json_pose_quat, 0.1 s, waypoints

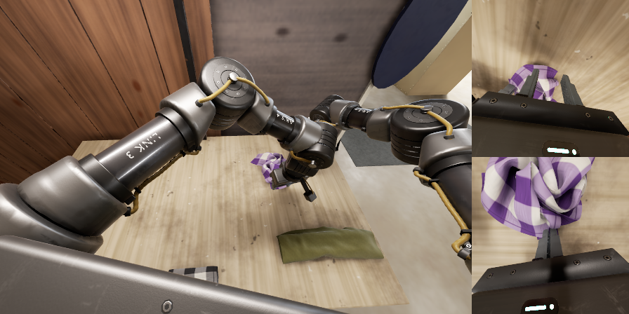R 633 -130 838, -7 25 -97, 89 45 6, 2. L 488 -85 878, 20 10 -97, -41 91 0, 44. Base. Camera 125 14 1447, 63 12 -77, 18 -98 0
{"right": {"position": [0.633, -0.130, 0.838], "rotation": [0.093, -0.515, -0.848, -0.089], "gripper": 0.002}, "left": {"position": [0.488, -0.085, 0.878], "rotation": [0.111, -0.211, 0.971, 0.026], "gripper": 0.044}, "base": [0.000, 0.000, 0.000]}

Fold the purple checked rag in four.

{"right": {"position": [0.633, -0.133, 0.839], "rotation": [0.101, -0.498, -0.855, -0.107], "gripper": 0.001}, "left": {"position": [0.496, -0.086, 0.870], "rotation": [0.101, -0.194, 0.975, 0.021], "gripper": 0.041}}
